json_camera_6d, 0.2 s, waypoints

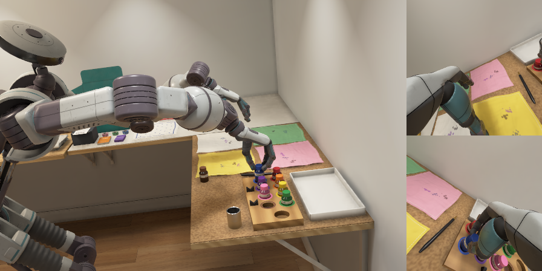R 212 111 1561, 13 93 35, 99 -13 -3, 18, tips 22 35 153, 30 74 155, 6 73 155. L 123 -63 1787, 13 93 34, -97 20 -17, 119, tips 22 14 152, 30 -130 154, 6 -130 154. Base. Camera 759, -13 -93 -34
{"right": {"position": [0.212, 0.111, 1.561], "rotation": [-0.015, -0.355, 0.935, 0.991, -0.128, -0.032], "gripper": 0.018, "thumb": [0.022, 0.035, 0.153], "index": [0.030, 0.074, 0.155], "middle": [0.006, 0.073, 0.155]}, "left": {"position": [0.123, -0.063, 1.787], "rotation": [0.228, 0.310, -0.923, -0.965, 0.195, -0.173], "gripper": 0.119, "thumb": [0.022, 0.014, 0.152], "index": [0.030, -0.130, 0.154], "middle": [0.006, -0.130, 0.154]}, "base": [0.000, 0.000, 0.000]}

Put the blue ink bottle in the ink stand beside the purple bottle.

{"right": {"position": [0.213, 0.116, 1.563], "rotation": [-0.015, -0.355, 0.935, 0.991, -0.128, -0.032], "gripper": 0.004, "thumb": [0.022, 0.046, 0.150], "index": [0.029, 0.066, 0.152], "middle": [0.006, 0.070, 0.153]}, "left": {"position": [0.123, -0.063, 1.787], "rotation": [0.228, 0.311, -0.923, -0.965, 0.195, -0.173], "gripper": 0.119, "thumb": [0.022, 0.014, 0.152], "index": [0.030, -0.130, 0.154], "middle": [0.006, -0.130, 0.154]}, "base": [0.000, 0.000, 0.000]}
